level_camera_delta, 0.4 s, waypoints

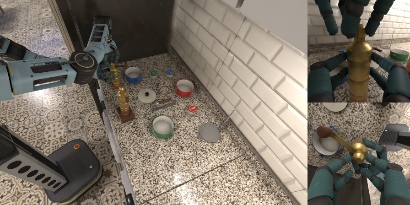R -216 606 752, 0 100 0, -71 0 -71, 26, tips 19 -21 131, 19 21 131, -19 20 131, -19 -20 131. L -208 680 739, 100 -1 0, 0 0 -100, 40, tips 18 29 131, 19 -28 130, -19 -28 131, -19 29 131. Base. Camera 813, 4 79 61, 100 -5 0

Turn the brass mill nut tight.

R500500500500500500493t500503499i500496499m500491500r500510500 L500501500500500500485t499475492i501539481m501539480r499461481
